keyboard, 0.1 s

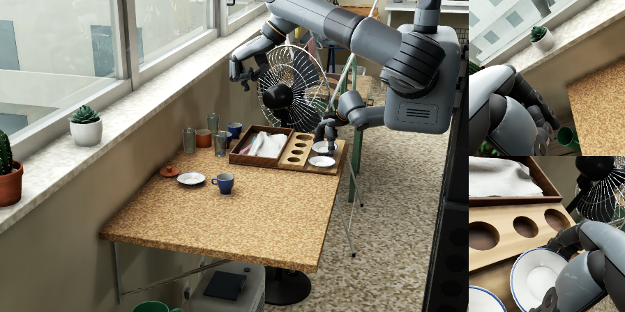R 324 754 1877, -8 100 -2, -31 0 95, 80, tips 17 -2 124, 28 98 125, 6 90 124, -14 43 57. L 31 384 1355, 0 100 1, 100 0 -2, 0, tips 23 -44 81, 23 -47 124, 6 -44 75, -13 -40 67. Base. Camera 794, 0 39 92, 100 0 0

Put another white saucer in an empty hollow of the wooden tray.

R> f2 x15
